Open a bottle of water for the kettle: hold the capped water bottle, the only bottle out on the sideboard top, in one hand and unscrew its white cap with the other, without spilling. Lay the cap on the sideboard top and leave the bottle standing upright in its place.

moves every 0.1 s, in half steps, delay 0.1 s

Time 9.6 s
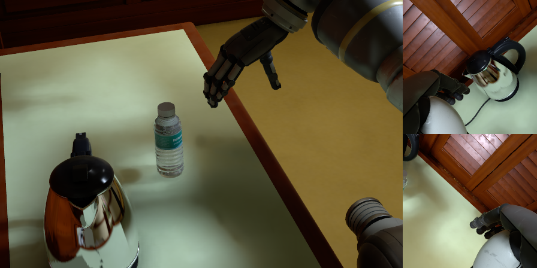C535 R509623577500600500404500474081t513490603i518589604m503590605r489590602l476588586e589583639 L511626459500600500596500526081t513510603i518411604m503410605r489410602l476412586e575608402

hold
R498504498498500500500 L498500504500504500500t500497501i500503501m500504500r500504500l500503501
R493508495492500499500 L493500511500508500500t500493501i500507501m500507500r500507500l500505503
R487516491486502499500 L488500521500514500500t500490501i500510501m500505500l500507504
R481526488480502498500 L483502532500522500500t500496500i500505500m500505500r500505500
R476532480474502498500 L478502540500530500500t500497500i500503500m500505500r500505500l500501501
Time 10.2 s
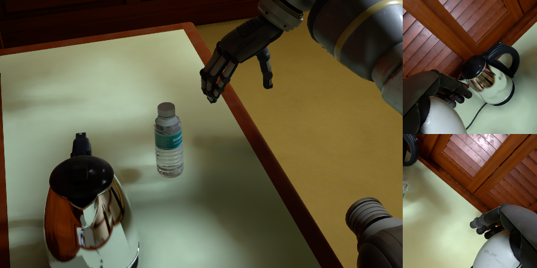C535 R507627575501600491403498474081t513490603i518589604m503590605r489590602l476588586e587586639 L508626463500600500599500516070t513502605i518421606m503417605r490417602l476419589e573609404

R472538477468504497500 L472502545500534500500t500486501i500506501m500505500l500501500
R470542477466504497500 L470504549500536500500t500498500i500501500m500501500r500501500
R472544477464502497500 L473504551500538500500t500495500i500502500m500502500r500501500
R471542475466502499500 L472504549500538500500t500506499i500497499m500501500
R471542475466504499500 L472506549500536502500m500501500
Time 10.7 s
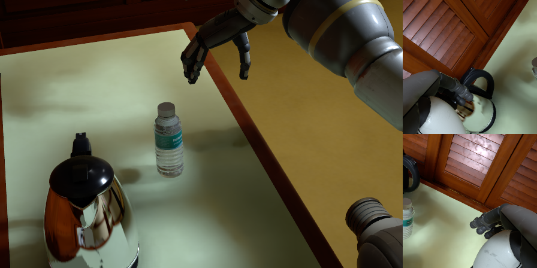C535 R500636568503593463403494477081t513490603i518589604m503590605r489590602l476588586e583594641 L502627475500600500599500486060t513495605i518424606m503422605r490421602l477423591e568610409

R471544475466504497500 L472508549502536502500m500499500
R471546475464504497500 L470508549502538500500e477502528
R471546473464504497500 L470510549500538500500
R473546472466504497500 L472510549500536500500
R473544472466504497500 L474514549500536500500
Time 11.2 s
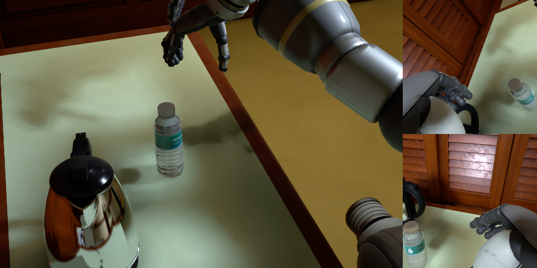C535 R493647560503576435402490484081t513490603i518589604m503590605r489590602l476588586e576605640 L494629488500600500589500454066t513500604i518421605m503421605r490421602l477423591e561612417

R475544470466502497500 L472514549500536500500
R475546470466502497500 L472516547500536500500
R475546470466504499500 L472518547500538500500
R477546468466504497500 L474522545500538500500
R479546468466504497500 L476526544502536502500
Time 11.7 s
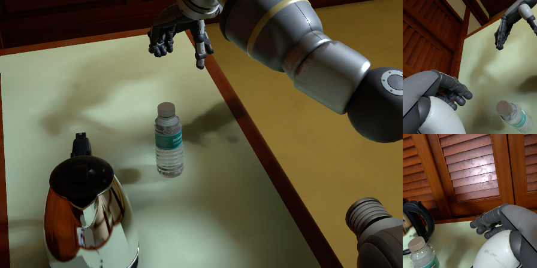C535 R485660551502549413401488490081t513490603i518589604m503590605r489590602l476588586e569626636 L486634501501600500565499424066t513500604i518421605m503421605r490421602l477423591e552615431

R479546466464504497500 L476530542502536502500
R481546466464504497500 L478534540500538500500
R483546465466502497500 L481540534498538500500
R484546463466502499500e519626424 L485544530500536500500
R488542463468504499500e522618416 L488544521500534502500
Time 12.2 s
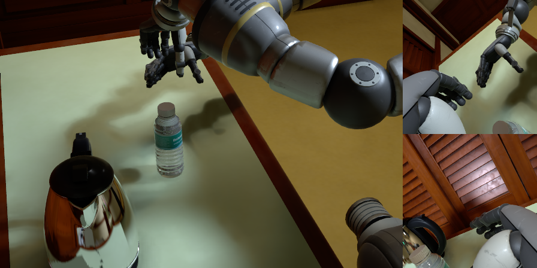C535 R480670542501522402401488496081t513490603i518589604m503590605r489590602l476588586e570652626 L481642511500600500539500408066t513500604i518421605m503421605r490421602l477423591e548619442

R493538465472504497500e521594422 L491544515500532502500
R497528472478502498500 L495536509500526500500
R498520480484502500500 L496526502500518500500
R499510488490502499500 L500514500500510500500
R501504494
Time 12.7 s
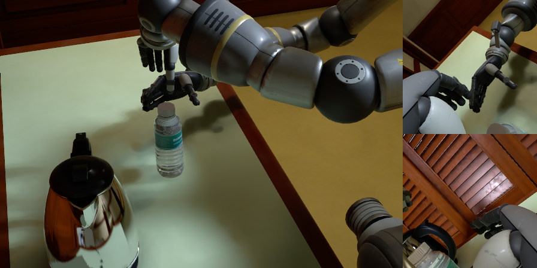C535 R479677535499501400401489501081t513490603i518589604m503590605r489590602l476588586e574674608 L479651514500600500517500401066t513500604i518421605m503421605r490421602l477423591e546622451

hold
hold
hold
Re495492507
Re489482515
Re486478521
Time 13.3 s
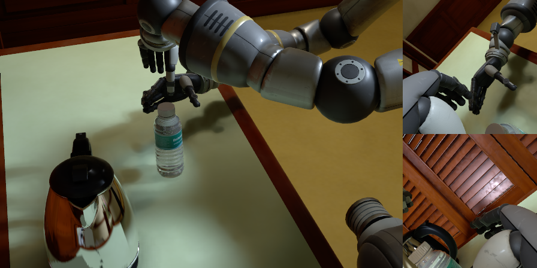C535 R479677534499500400401490501081t513490603i518589604m503590605r489590602l476588586e574675607 L480652514500600500516500401066t513500604i518421605m503421605r490421602l477423591e546623452

Re486478521 L500502500
Re486478519
Re485478515
hold
hold
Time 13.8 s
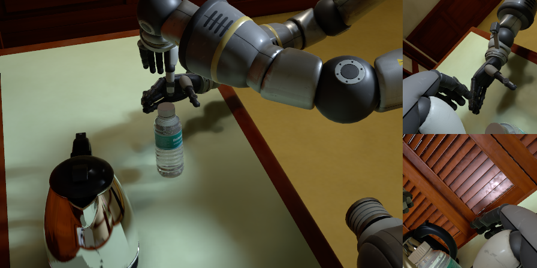C535 R479677534499500400401490501081t513490603i518589604m503590605r489590602l476588586e571669613 L479652514500600500516500401066t513500604i518421605m503421605r490421602l477423591e546623452

hold
hold
R500500500
R500502498t500502501i500498501m500498500r500498500l500499501 Lt500497500i500503500m500502500r500502500l500502501
R497504486t500505501i500495501m500495500r500495500l500497502 Lt500494500i500506500m500505500r500505500l500505501
R495508470t500504501m500495500r500495500e494520474 L498502500t500494500i500506500m500505500r500505500
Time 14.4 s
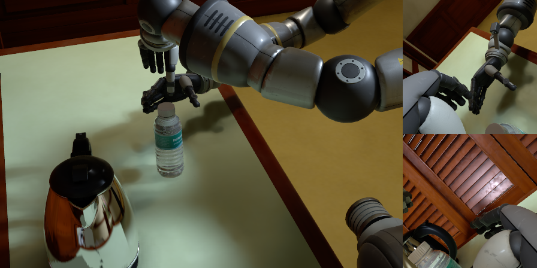C535 R479677534499500400401490501081t513490603i518589604m503589605r489589602l476588586e571668613 L480652514500600500516500401065t513499604i518422605m503421605r490422602l477424591e546623452

R495512448t500505500i500495500m500495500r500495500l500497502e492532459 L498504500t500494500i500506500m500505500r500505500
R494514432t500506500i500495500m500495500r500495500l500496502e491536445 L498504500t500498500i500501500m500501500r500504500
R493510420i500495500m500495500r500495500e488536437 L498504498t500485499i500508500m500504500
R496508418t500506500i500495500m500495500r500495500l500497501e490534435 L500504498t500499500i500501500m500502500
R499506428t500506500i500495500m500495500r500495500l501497501e491526445 L500506500t500493500i500504500m500503500
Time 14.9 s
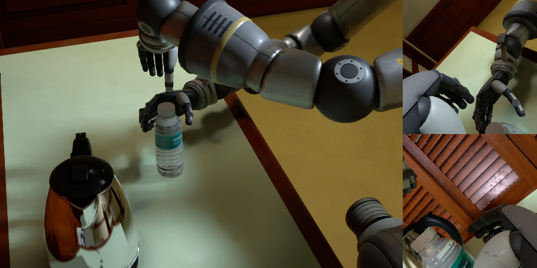C535 R477680520499500400401490501068t513499604i518579605m503581605r490581602l476582589e568676601 L479653514500600500516500401049t513490604i518430605m504428605r490429602l477428592e546623452

R499502444t500506500i500495500m500495500r500495500 L498506500t500506500i500497500m500501500
R500500460t500506500i500495500m500495500r500495500l500497502 L498506500i500498500
R499500472t500505500i500495500m500495500r500495500l500494502 L498508498t500505500
R498502484t500505500i500495500m500495500r500495500l500491502 L498508498
Rt500504500i500495500m500495500r500495500 L498508500
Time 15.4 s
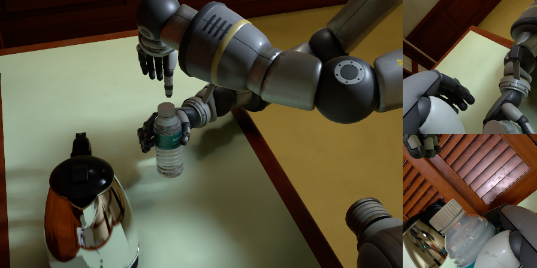C535 R477681506499500400401490501051t513508604i518571605m503572605r490572602l477575591e566680591 L479655513500600500516500401049t513491604i518430605m504430605r490429602l477428592e546624453

Rt500499500i500495500m500495500r500495500l500495500 L498508500
Ri500495500m500495500r500495500l500496500 L498510500
R500500500i500495500m500495500r500495500l500496500 L500512498
Ri500495500m500495500r500495500l500496500 L500512500
Ri500495500m500495500r500495500l500496500 L498510500
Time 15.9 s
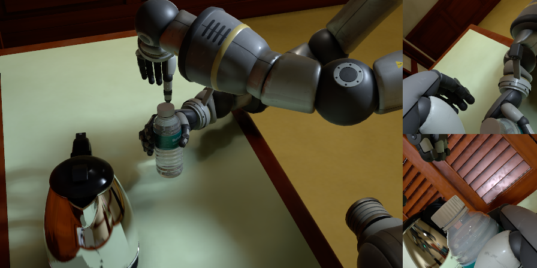C535 R477681505498500400401490502044t513508604i517563605m504565605r490565602l477567592e566680591 L478657513500600500516500401049t513492604i518430605m504430605r490429602l477428592e546625453

Ri501500500m500495500r500495500l500496500 L498510500
Ri500501500m500495500r500495500l500496500 L498510500
Rm500495500r500495500l500496500 L500510498
Rm500495500r500495500l500496500 L500510500
Rm500495500r500495500l500495500 L500508500
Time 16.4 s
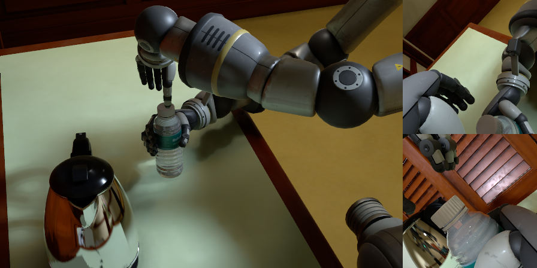C535 R477681505499500400401490501039t513508604i518562605m504557605r490557602l477560592e566680591 L478660513500600500516500401049t513492604i518430605m504430605r490429602l477428592e547626453

R500502500m500495500r500495500l500495500 L500508500
Rm500495500r500495500l500499500 L500508500
Rm500495500r500495500 L500508500
Rm500495500r500495500 L500506500
Rm500495500r500495500 L500506500
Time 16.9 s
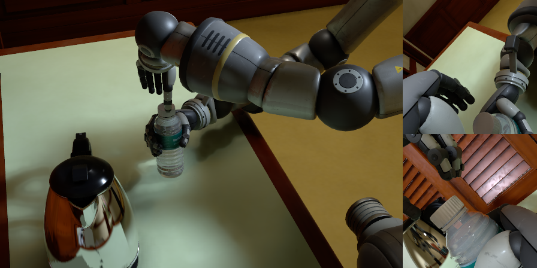C535 R477681505498500400401490502036t513507604i518562605m504549605r490549602l477556592e566680591 L478662513500600500516500401049t513492604i518430605m504430605r490429602l477428592e547627454

Rm500495500r500495500 L500506500
R500504500t500515499i500494499m500498499r500502500l500498500
R500506500t502535492i500484496m500494496l500497499 L500504500
R500508500t504548480i499476491m501490493r500502499l501496499
R500508500t504542480i499477491m501487492l501495499 L498504500
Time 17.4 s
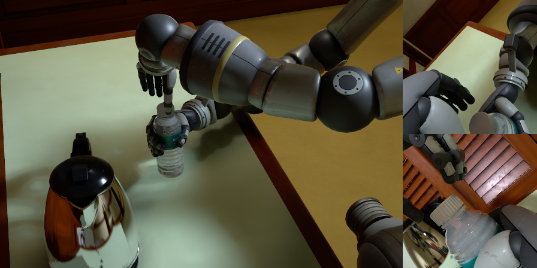C535 R477681505498500400401490502015t515521603i518555604m504543604r490548603l477555592e566680590 L478663513500600500516500401049t513492604i518430605m504430605r490429602l477428592e547628454

R500510500t502534483i500483493r500497499
R500512500t501529486i501487496m499492496r501496498l500496499
R500514500l500496499
R498514502i499489497r500500499
R498514502t500530485i499488496r500499500l500497500
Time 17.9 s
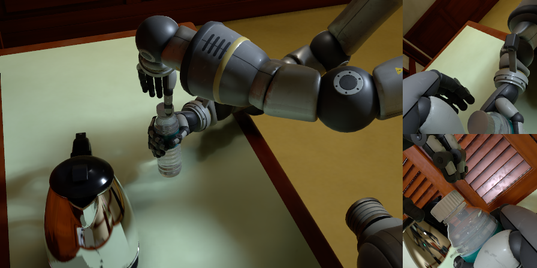C535 R477682505499500400401489501004t516528601i518549601m504539601r490544600l478552591e566681589 L478663513500600500516500401049t513492604i518430605m504430605r490429602l477428592e547628454

Rr500498499
hold
Ri499487495r500501500l500495499
hold
Ri498488496m500494497r500499500
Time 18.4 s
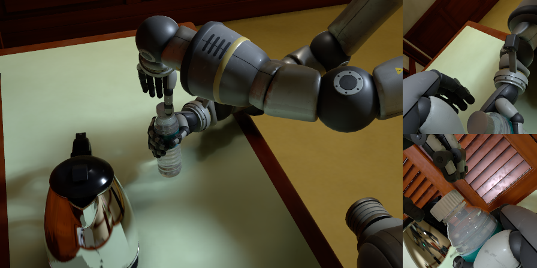C535 R477682505499500400401489501004t516527601i519549601m504539601r490544600l478551591e566681589 L478664513500600500516500401049t513492604i518430605m504430605r490429602l477428592e547628454

hold
L496498498
Rt499530485r500501500l501495499
hold
hold
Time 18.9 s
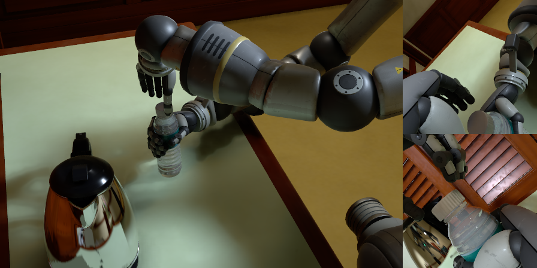C535 R477682505499500400401488501004t516528601i517549601m503539601r490544600l477551591e566681589 L478663513500600500516500401049t513492604i518430605m504430605r490429602l477428592e547628454

Rt498530485r500498500 L498506502t500497500i500502500m500502500r500502500l500501500
L498512502t500494500i500505500m500505500r500505500l500504500
L496514500i500505500m500505500r500505500
Rr500503501 L496514500t500495500i500505500m500505500r500505500l500504500
L496512500t500496500i500505500m500505500r500505500l500504500
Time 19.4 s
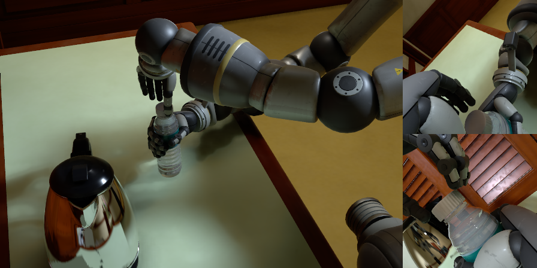C535 R477682505499500400401488501004t515528601i517549601m503539601r490543600l477551591e566681589 L478665513500600500516500401040t513487604i518434605m504434605r490433602l477431592e547629455

L498508500t500496500i500505500m500505500r500505500l500504500
Rt498529485m501495498r500498499 L498504500t500496500i500505500m500505500r500505500l500504500
L498504500t500496500i500505500m500505500r500505500l500504500
Lt500496500i500505500m499500500r500505500l500504500
Lt500493498i500504499m500503499r500505500l500505500
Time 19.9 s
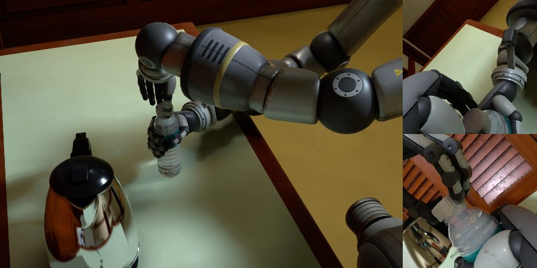C535 R477682505499500400401488501004t515528601i517549601m502539602r490544600l477551591e566681589 L478667514500600501516501401028t513482605i518441605m504441606r490442602l477438592e547630455

Lt502473491i499513496m500508497l500506500
Rt497529486m502494497r501500500 L498502498498496500500t505459479i499523491m501514495
L498502498500484500500t506456474i499526489m501516494e502500478
L498502500500470500500t506456474i499528488m501518493r500501500
L498500500500462500500t506457474r500502500l500502500
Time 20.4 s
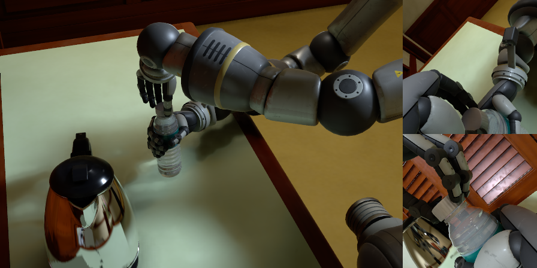C535 R477682505499500400401489501004t514528601i516549601m503539602r490544600l477551591e566681589 L478667513500600500521500402023t513477604i519442605m504440605r490446602l477445592e547630453

Rr500498500l501495499 L498500502500460500500m500519493
R500516502500500498500 L496502500500460500500t510457473m500520492
Rt497529486r500499500 L496502500500460500500
Rr500503501l502494498 L496502500500460500500
L496502498500458498500t516457473r500502500
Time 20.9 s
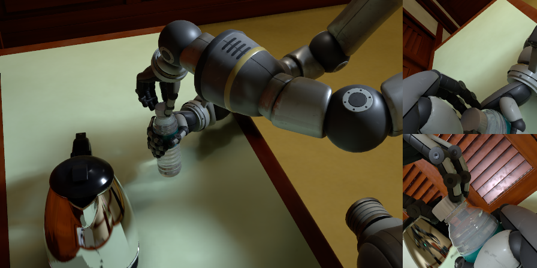C535 R477682505499500400401489501004t514528601i516550601m503539602r490544601l476550591e566681589 L478667514500600501553501415022t506477603i522445605m503439606r490447602l477446592e549631445

L494500499498458498500t518457473i495524489r501508497
Rt496528486r500499499 L494500499498458500500e499488492
L494500497498458500500t519456472
Rr500497499 L493500493500458500500
L493500493498456500500t521455471i497521490
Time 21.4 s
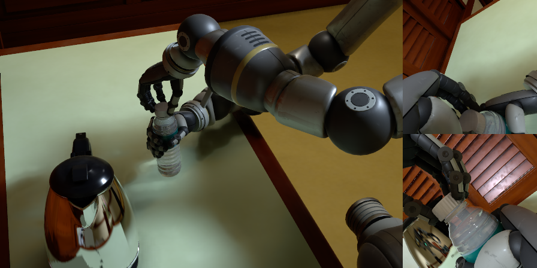C535 R477682505501500400401489499003t513529600i516550601m503539602r490545601l477549590e565681589 L478667514500600501581500442021t503477603i520448604m503439606r489446603l477447592e550630443

L493500493498456500500
Rt497527488m501495497r500502501l501496499 L493502493498454498500
Rt506531484i500486495r500503501l500500501 L493502491498458498500t499473481i499517492m501518494r501508497l500502500
L497500492498474498500t495483488i500517492l500506500
L499500492498488500500t494491496i500515493m501513496r500504499l500506500
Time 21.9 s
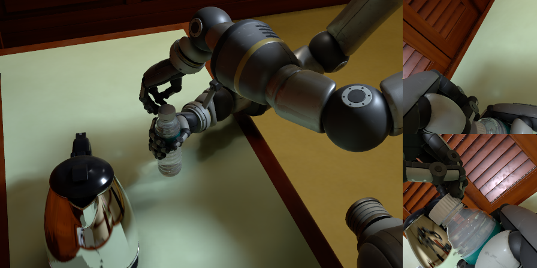C535 R478682503500501400401488499003t512527601i516548601m503538601r490545601l477550591e566681589 L477667515500600501596501471000t525445589i516458601m504450603r490451601l477447592e549630446

Rr500498499 Lt494490494i500516492m500514495l500505500
Lt494488492i500517492m499515494l500504500
R498502500500500500500 L498502500500500500500t494487490i500517491m499515493r500505498
L498502500i500517490l500503500
R496502504 Lt495488490i499516490m503513494
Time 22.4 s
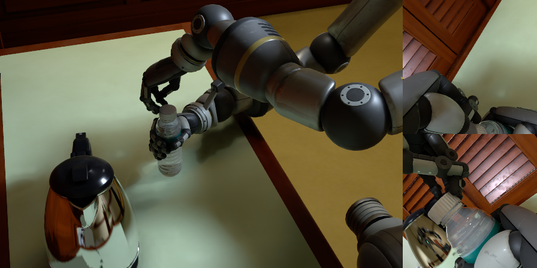C535 R478682503500502400401486500003t514528600i516548601m503538601r489545601l477551591e566681589 L477666515498600502597502476000t525445591i516461601m501454604r490453601l477455592e549631446

Li498516490m502511494
Lt496489491i498515490r501502500
Lt499490492i497514490l500501500
Ri502491497m501498499l502497500 L504500498498500496500t498496498i496507494m501506496r500498501l499497501
Rt502528485l502497499 L504498496496502496500t494518511i497489502m500492501r499487502l496487502
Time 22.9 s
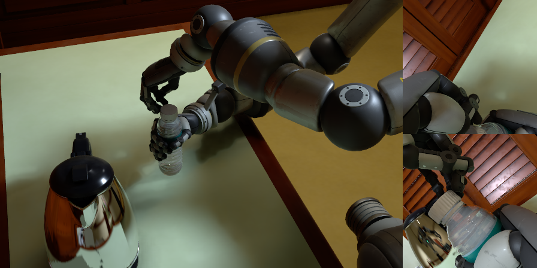C535 R478682503500502400401485500000t515530599i515546600m503536600r489544601l476551591e567682588 L476666515498600502597502476000t528444591i518463600m503456604r490456600l477457592e549631446

L502494496496508496500t491542516i497470505m500479502r499477502l499475500
L501490494496514498500t490548514i496468505m500479501r500481501
L502488496498522498500t489534505i497474501m501482499r500487500l502487499
L502488496500528498500t489518499i499489500m501492499r500494500l502492499
Rt502527487i499490496l501499500 L500488496500532500500t493504498
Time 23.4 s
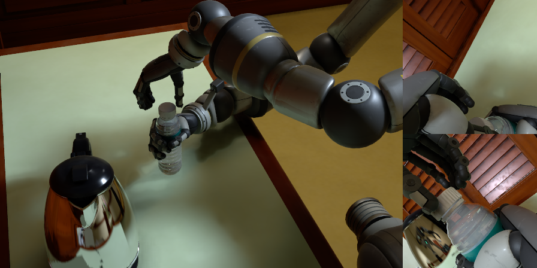C535 R478682503500501400401487500000t516531599i518546600m504536600r489544601l478550591e566681588 L477664514500600499593499464049t519492607i515430604m503431605r489432602l476431593e549629445

L500490496500534500500t497500499i501500501l501498499
L500492498500536500500t499498499
L502496498500536500500
L502500498502536500500
L502502498502536498500t499499500i501501501
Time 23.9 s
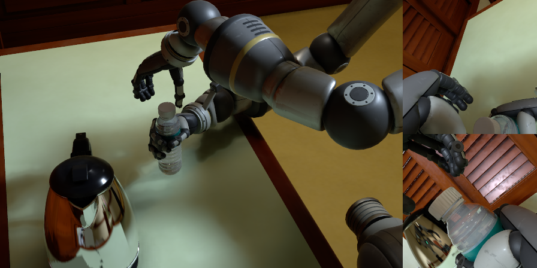C535 R478682503500501400401487500000t516531599i518546600m504536600r489544601l478550591e566681588 L477661513500600499579500439051t514493605i516428604m503430605r489430602l477428592e549628443

L500502498500536498500
L500500500500536500500t499499499
L500502500500536500500i501501500e495496513
L500504500500536500500
L500502500500536500500
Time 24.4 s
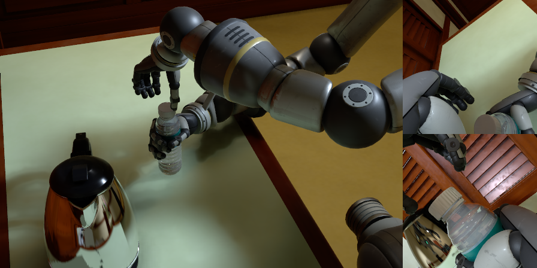C535 R478682503500501400401487500000t516531599i518546600m504536600r489544601l478550591e566681588 L477662513501600500552499414049t513492604i518430605m503430605r489430602l477428592e548628446

L502504500500536500500
L502504502500534500500
Rt501527486l502499500 L500506500500530500500
L500504500500526500500
L500504500500520500500
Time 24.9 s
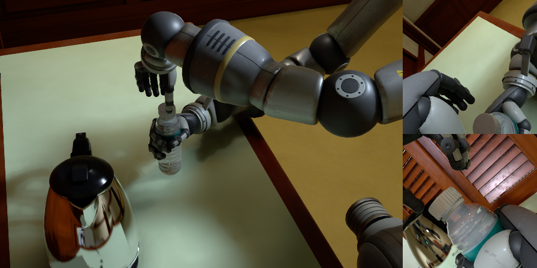C535 R478682503500501400401487500000t516531599i518546600m504536600r489544601l479551591e566681588 L477663513500600500524500403049t513492604i518430605m503430605r489430602l477428592e547628452

L500502500500512500500
L500502500
hold
hold
hold
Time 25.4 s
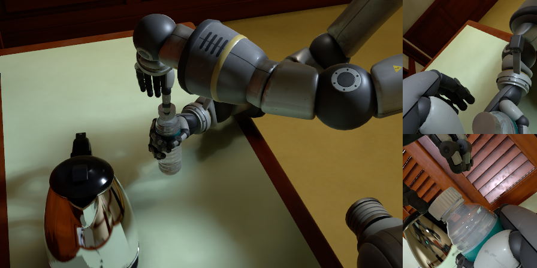C535 R478682503500501400401487500000t516531599i518546600m504536600r489545601l479551591e566681588 L477663513500600500516500401049t513492604i518430605m503430605r489430602l477428592e547627454

hold
L502502500
hold
hold
hold
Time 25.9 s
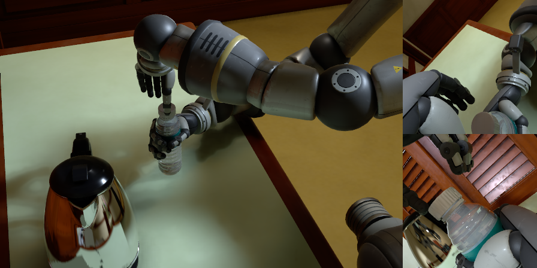C535 R478682503500501400401487500000t516531599i518546600m504536600r489545601l479551591e566682588 L477663513500600500516500401049t513492604i518430605m503430605r489430602l477428592e547628454

Rt500518492i499494498m500499499l501499500
Rt500504499i500499500m500499500l501500500 L502498500
Rt500499500i501500500m500501500l500501500
R500498502i501500500r500501500 L500498500
R498498504t500503499m500501500r500502500l500501500
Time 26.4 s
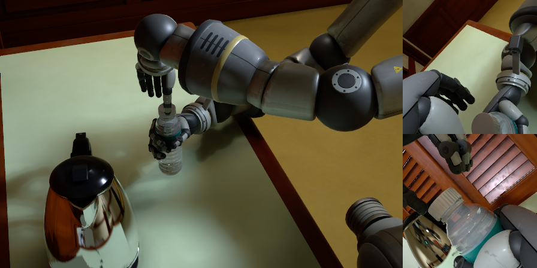C535 R478682503500501400401487500003t516526600i518548601m505536600r489545601l478552591e566682588 L478663513500600500516500401049t513492604i518430605m503430605r489430602l477428592e547628454

R498500504500500498500t500504499i500499500m500501500r500502500l501501500 L498500502
R498500504t498499501i500506502m500510502r500507501l500506500 L498500504
R498498504t497493502i499514503m500518503r500511501l499511500
R497498506500502498500t496487503i499521503m500526504r500515501l500513500 L498500504e498492500
R497498506t497483502i499523501m499520503r500516501l499517499 L498500504e498488500
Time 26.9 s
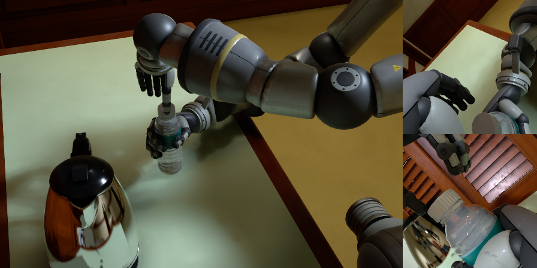C535 R477682505500500400401488500024t514519602i518560604m505551603r489555602l477562592e566681589 L477663514500600500516500401049t513492604i518430605m503430605r489430602l477428592e546627455

R497498506t498480501i499523499m499517502r500516500l500513499 Le498488500
R498496504t500487501i500512500m499513501r500514500l500507500 L498500502
R498496504500500498500t501494500i501502500m500510500r500510500l501503500 L498500502
R498496504t501500500i501496501 L498500504e498490498
Rt501500500l500502499 Le498486496
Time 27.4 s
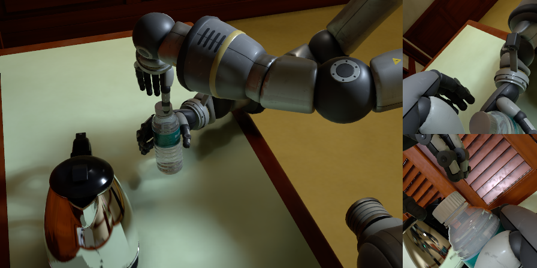C535 R476681506499500400401490501068t512498604i518583605m504576605r489576602l477577591e566680591 L477663515501600500516500401049t513492604i518430605m503430605r489430602l477428592e546624455

R500498500i500495500
Rt500509501i500495501m500497500r500497500l500498501
Rr500495500
Rt500509501i500498501
Rt500506500i500496500m500498500r500497500
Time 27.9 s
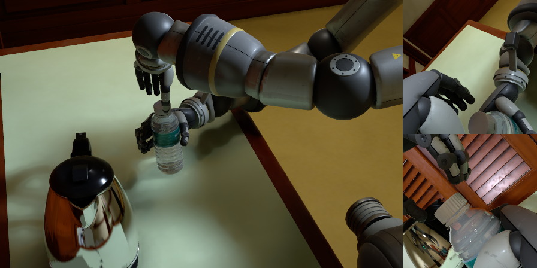C535 R476681506499500400401489501059t513504605i518577606m504575605r489575602l477576591e566680591 L477663515500600500516500401049t513492604i518430605m503430605r489430602l477428592e546623455

Rt500505500i500495500m500498500r500498500l500499500
Rt500506500i500495500m500497500r500498500l500498501
Rt500508499i500494500m500495500r500497500l500499500
Rt500509498i500493499m500495499r500496500
Rt500511498i500491499m500493499r500494500
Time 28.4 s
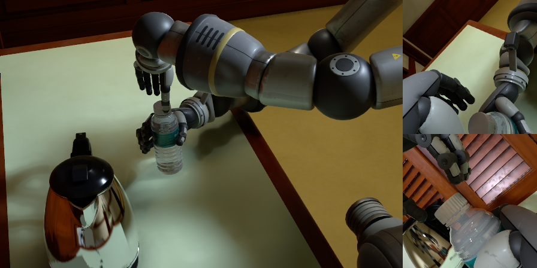C535 R476681506499500400401490501044t513513605i518570606m504570605r489570602l477574592e566680591 L477663515500600500516500401049t513492604i518430605m503430605r489430602l477428592e546623455

R500502500t500512498i500490499m500492499r500492500l500499500
Rt500512498i500490499m500492500r500493500
Rt500512498i500490499m500493500r500494500
Rt501513497i499490498m500494499r500495500l500499500
Rt501512497
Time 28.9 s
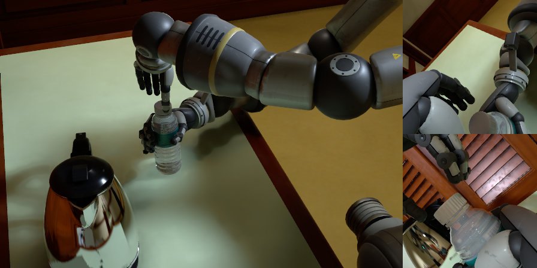C535 R476681506499500400401490501025t513522603i518561605m504559604r490560602l477573592e566680591 L477663515500600500516500401049t513492604i518430605m503430605r489430602l477428592e546623455

Rt501512497i499492499
R500502500
Rt501511497i500492499m500499500l500499500
Rt501512497
R500504498
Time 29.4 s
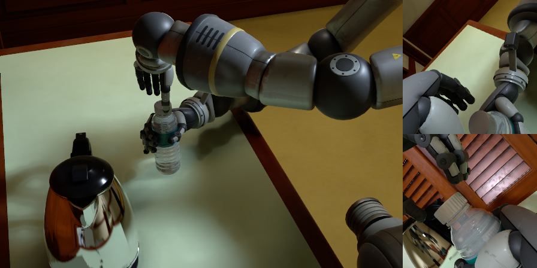C535 R476681507499500400401489501017t513527602i517558604m504555603r490557602l477572592e566680591 L477663515500600500516500401049t513492604i518430605m503430605r489430602l477428592e546623455

R500506498t501513497i500491499m500499500l500499500
R500508500t501514496i499491498
R498510500
Rt500515495i499490497m500499499l500499500
R500512498
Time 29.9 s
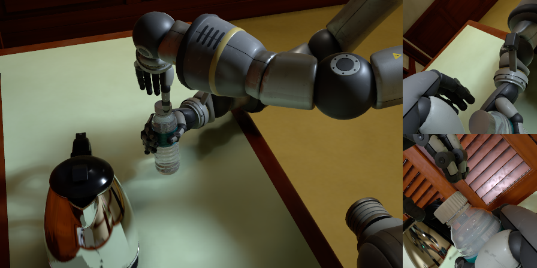C535 R476681507499500400401489501014t514529601i517556603m504554603r490557602l477570592e566680591 L477663515500600500516500401049t513492604i518430605m503430605r489430602l477428592e546623455

R500514498t500516494i500490498m500498499l500499500
R500516500
Rt500517494l500499500
Rt499517494i499489497l500499500
Rt499518493i499488497m500499500l500499500
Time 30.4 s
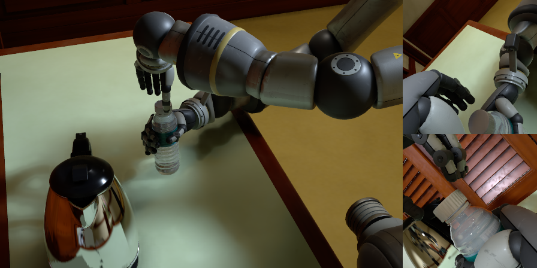C535 R476682507499501400401489501011t516530601i518555603m504552602r490557602l477568592e566680591 L477663515500600500516500401049t513492604i518430605m503430605r489430602l477428592e546623455

hold
Rt499520492m500499500l500498500
hold
Rt499521491i499487497m500499500
R498514498t499522490i499487496l500498500 L496500498
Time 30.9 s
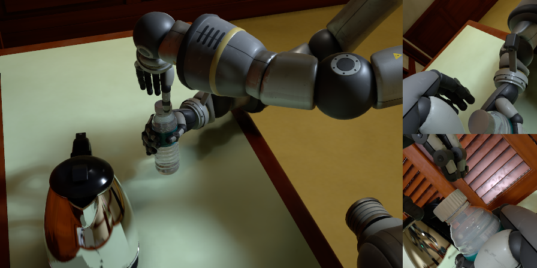C535 R476682507499501400401489501009t516531601i518554602m504551602r490557602l477567592e566680591 L477663515500600500516500401049t513492604i518430605m503430605r489430602l477428592e546623455

hold
Rt499523489i499486496m500499499l500498500 L496500500
hold
Rt499524488m500498499l500498500
Lt500498500i500502500m500501500r500502500l500502500
